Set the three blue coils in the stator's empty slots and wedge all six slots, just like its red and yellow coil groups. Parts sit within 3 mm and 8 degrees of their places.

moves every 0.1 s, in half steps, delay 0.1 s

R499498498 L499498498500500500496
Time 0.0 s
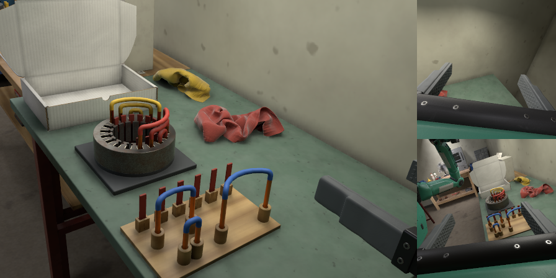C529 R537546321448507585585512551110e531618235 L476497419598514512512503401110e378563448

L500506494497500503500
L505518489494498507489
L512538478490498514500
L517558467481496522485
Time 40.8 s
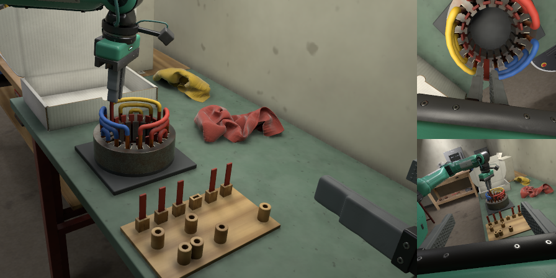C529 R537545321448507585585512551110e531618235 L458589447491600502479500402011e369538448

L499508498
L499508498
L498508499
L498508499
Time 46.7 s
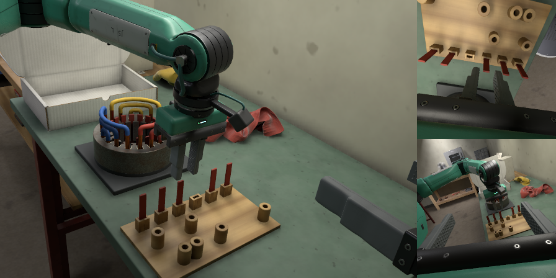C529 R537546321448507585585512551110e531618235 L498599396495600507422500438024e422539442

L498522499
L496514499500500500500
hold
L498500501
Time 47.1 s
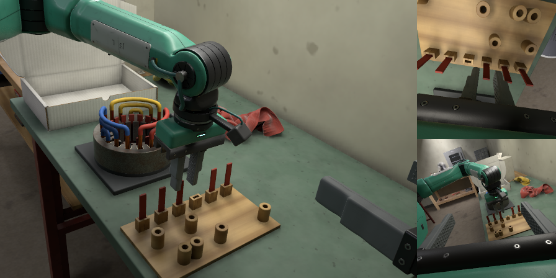C529 R537546321448507585585512551110e531618235 L498604396494600507421500438024e422542442

L498498501500500500476
hold
L498498499
hold
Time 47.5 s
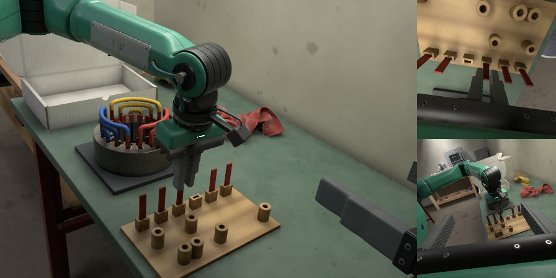C529 R537546321448507585585512551110e531618235 L498604396494600507421500438011e422542442

hold
hold
L498484499
L498466499
L498450499e498474499
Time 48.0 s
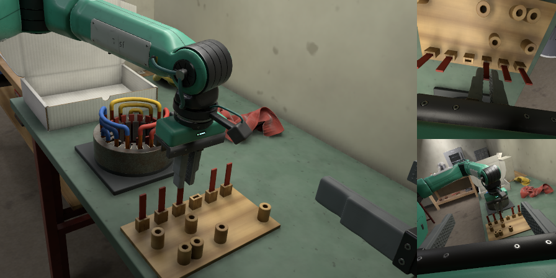C529 R537546321448507585585512551110e531618235 L498602396494600507421500438011e422541442

L498438499e499464498
L498420499
L495408503500498500500
L486404513500492500500
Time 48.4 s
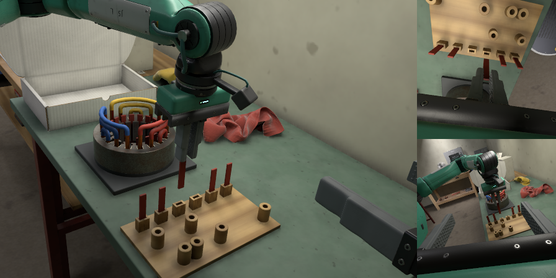C529 R537546321448507585585512551110e531618235 L498587396494600507422500438011e421534441

L473412530500482500500
L452438555498464499500
L431468578498450499500
L420488592500442500500e400500524
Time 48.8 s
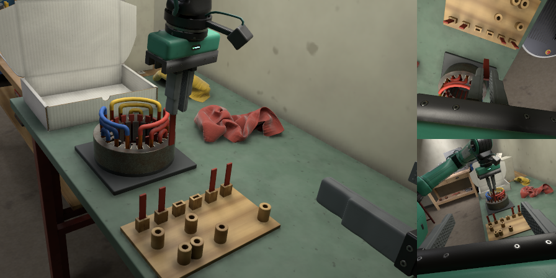C529 R537546321448507585585512551110e531618235 L491571405494600505436500423011e413526443

L417496595500440500500e397506519
L418498593500440500500e399512513
L420500592499440502500e407514507
L423504589501442502500e414516503
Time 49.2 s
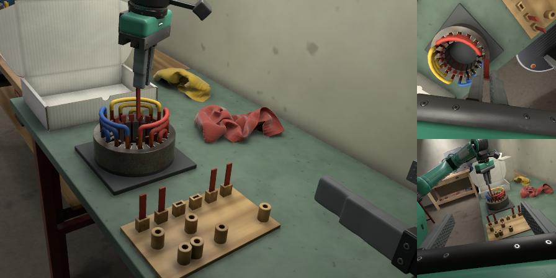C529 R537546321448507585585512551110e531618235 L473570426493600501477499403011e390528448

L428510580501448502500e423516499
L445532555501462502500e444520499
L462550531499478502500e463526500
L478556513499490502500e479522500
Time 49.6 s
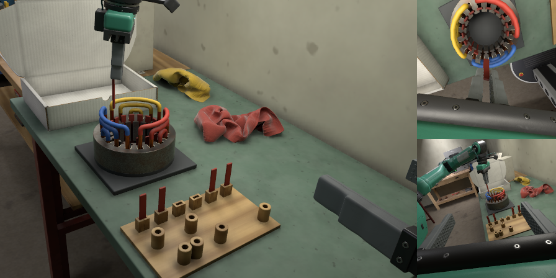C529 R537545321448507585585512551110e531618235 L460575441492600498511499401011e372532448

L489550501
L497536497
L497526497
L499512498
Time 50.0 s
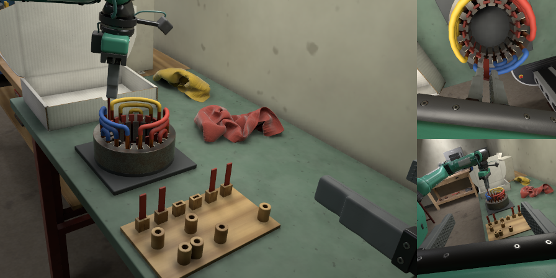C529 R537546321448507585585512551110e531618235 L458586443491600498514499401011e369536448

L499502498
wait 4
L501498498
hold
L499498498
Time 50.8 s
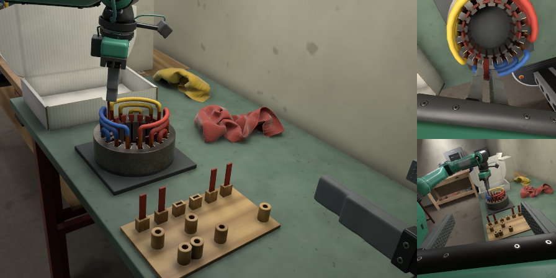C529 R537545321448507585585512551110e531618235 L458587443491600498513499401011e369536448

hold
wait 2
L498502499
L498504499
L498506499
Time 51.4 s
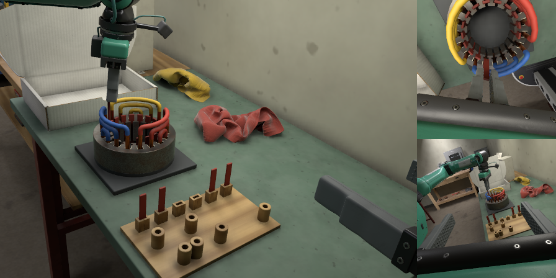C529 R537546321448507585585512551110e531618235 L458587443491600498513499401011e369536448

L498506499
L499508498
L499508498
L498508499
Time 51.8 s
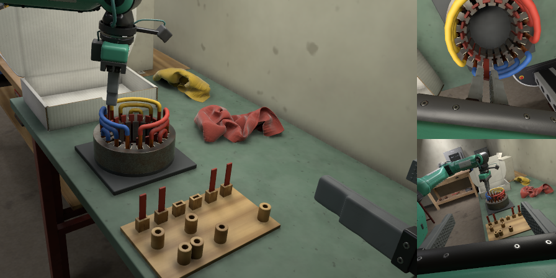C529 R537546321448507585585512551110e531618235 L458589443491600498513499401011e369537448

L498508499
L499508498
L499508498
L499510498
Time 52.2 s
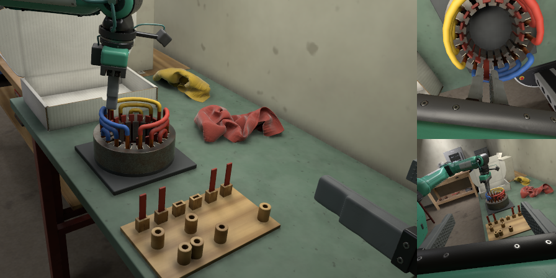C529 R537546321448507585585512551110e531618235 L457591443491600498513499401011e369538448

L499510498
L499508498
L500508500
L500508500
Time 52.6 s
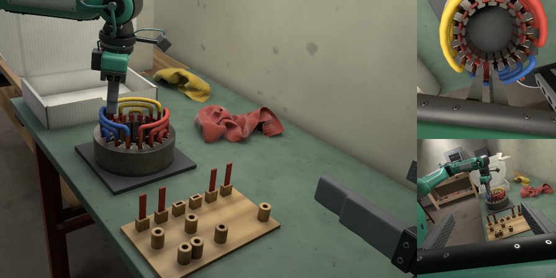C529 R537546321448507585585512551110e531618235 L457594443491600498513499401011e369539448

L499508498
L499508498
L499510498
L499510498
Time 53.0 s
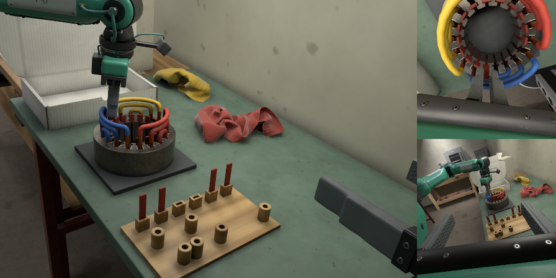C529 R537546321448507585585512551110e531618235 L458596443491600498513499401011e369540448

L499508498
L498508499
L498508499
L499508498
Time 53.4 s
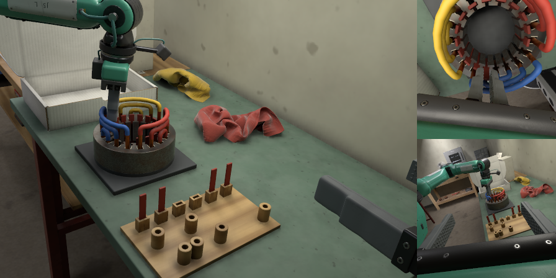C529 R537546321448507585585512551110e531618235 L457598443491600498513499401011e369540448

L499510498
L499510498
L498508499500500500510
L498504499500500500505
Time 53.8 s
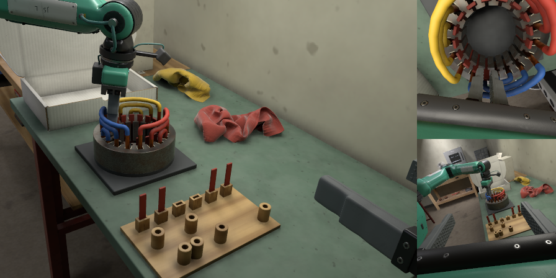C529 R537546321448507585585512551110e531618235 L457601442491600498513499401011e369541448

hold
hold
hold
hold
hold
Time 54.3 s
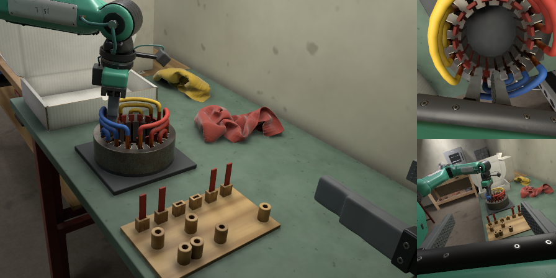C529 R537546321448507585585512551110e531618235 L457601443491600498513499401016e369542448

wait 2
L499482498
L501462498
L503440497e506478500
L508426492501506498500e511468499
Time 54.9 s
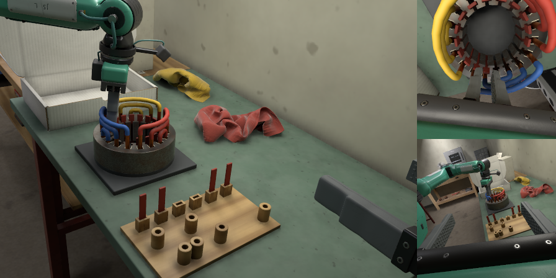C529 R537546321448507585585512551110e531618235 L457598443491600498513499401016e369541448

L536436475501522498500
L568460457501538498503
L593484443501550498500
L603498435501558498500
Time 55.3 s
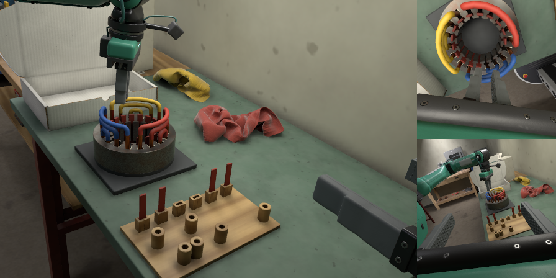C529 R536545321448507585585512551110e531618235 L466585437492600499498499400019e377535449

L608502432501562498500
L606502432501560498504e623490482
L604502433502558499500
L598504438502556499500
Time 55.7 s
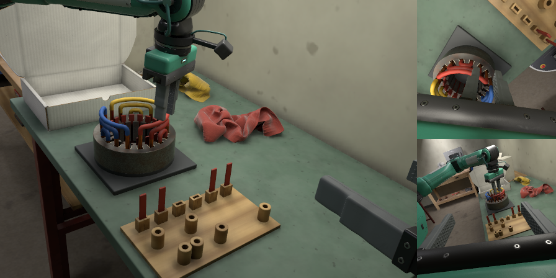C529 R537546321448507585585512551110e531618235 L489585423493600503454499411023e403533447

L583510446500546500500
L566516458500536500500
L545528471501524498500
L528538481501512498500
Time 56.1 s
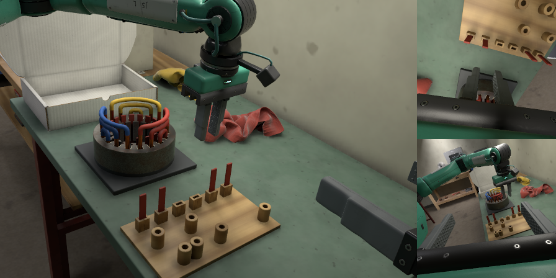C529 R537546321448507585585512551110e531618235 L508588411494600506425500433023e424534440

L516538488
L508530494
L501516498
L498504499
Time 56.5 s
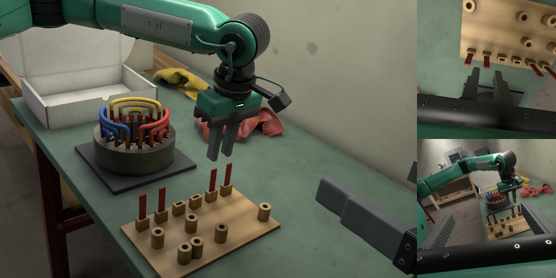C529 R537546321448507585585512551110e531618235 L513596408495600507422500438023e429538438

hold
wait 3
L496498501
hold
hold
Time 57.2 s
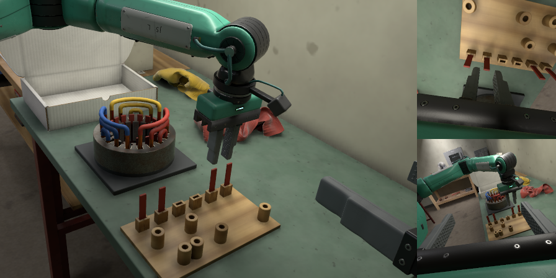C529 R537546321448507585585512551110e531618235 L513596408495600507422500438023e429538438

hold
L496510501500502500500
L496522501
L496530501
L498530499
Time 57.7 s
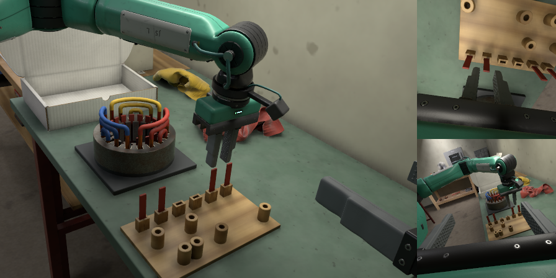C529 R537546321448507585585512551110e531618235 L513599408495600507421500438023e429539439

L498522499
L498512499
L498506499
hold
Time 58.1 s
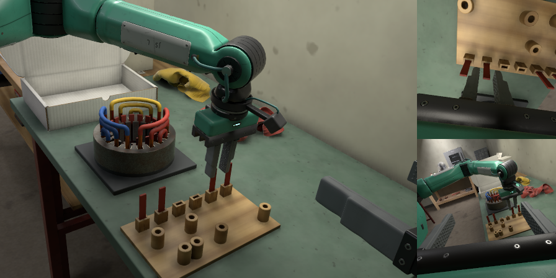C529 R537546321448507585585512551110e531618235 L513604408495600507421500438023e429542439

hold
L496496501500500500477
hold
L498498499
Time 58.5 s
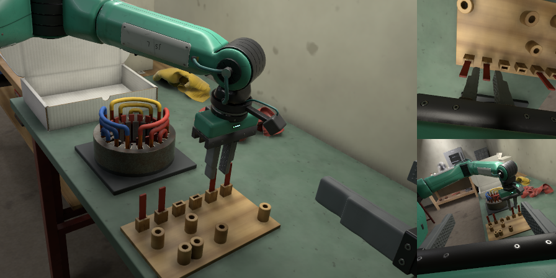C529 R537546321448507585585512551110e531618235 L513604408495600507421500438020e429542439

hold
hold
hold
L498484499
L498466499
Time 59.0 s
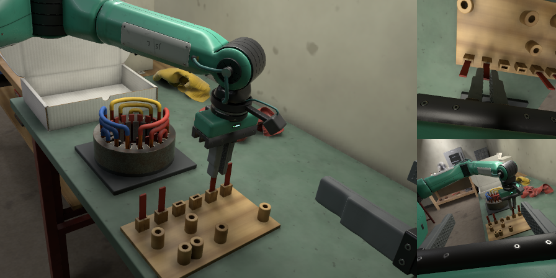C529 R537546321448507585585512551110e531618235 L513604408495600507421500438011e429542439

L498448499e503470497
L496436499
L496418501
L495406503500498500500
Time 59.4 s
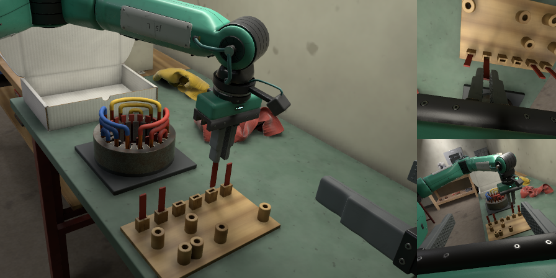C529 R537545321448507585585512551110e531618235 L513594408495600507421500438011e429536438

L485406508500490500500
L469416516500478500500
L443440532498460499500
L424468543499446498500
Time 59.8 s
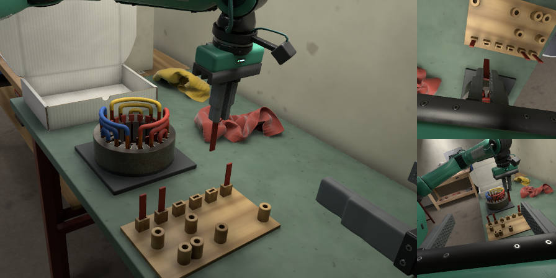C529 R537546321448507585585512551110e531618235 L510575410494600507427500432011e425527439

L414486549499438498500
L411496550498436499500e413496523
L411498550499436502500e409502520
L411498550499434502500e410506517
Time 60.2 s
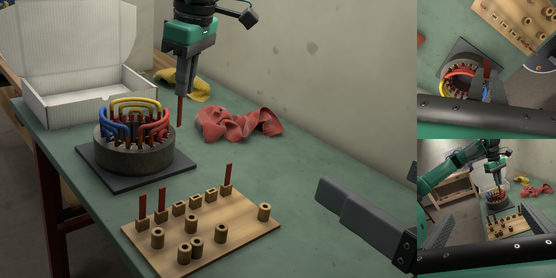C529 R537546321448507585585512551110e531618235 L492570420494600503464500407011e406526445

L411500550499434502500
L414500549499436502500
L417502545499438502500
L422510541499444504500
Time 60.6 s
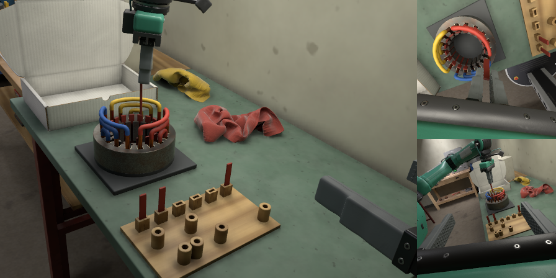C529 R537545321448507585585512551110e531618235 L473571432493600499513500401011e385528448

L438530528499458504500
L456550515501474502500
L476554506501488502500
L488548499500496500500
